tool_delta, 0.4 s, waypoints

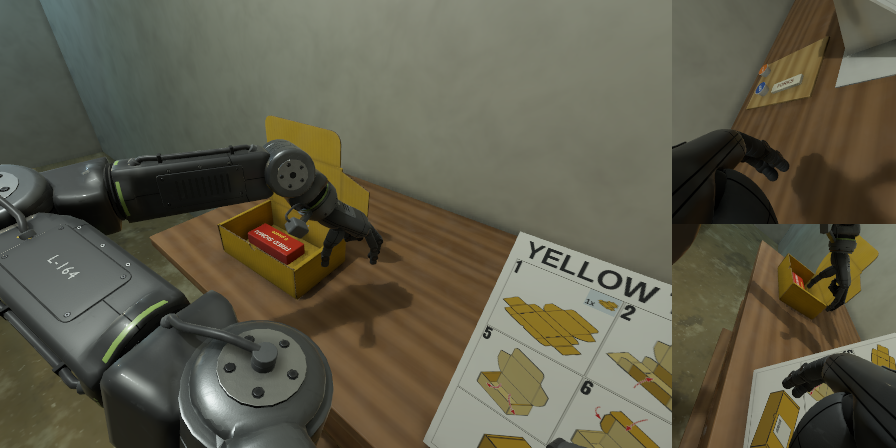R 199 333 65, 0 100 0, -39 0 92, 81, tips 12 -11 103, 20 89 104, 6 90 105, -8 34 56, -18 33 50. L 23 352 426, -3 100 9, -98 -1 -18, 70, tips 13 2 105, 20 -80 106, 5 -81 105, -9 -34 56, -18 -33 50. Base. Head 69 33. Camera 1296, 0 55 84, 100 0 0

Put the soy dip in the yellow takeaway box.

R499500500t500501500i500500500r500500500l501500500 L531341494503503527501m500499500r500500499l500500500 B500500500 E500500
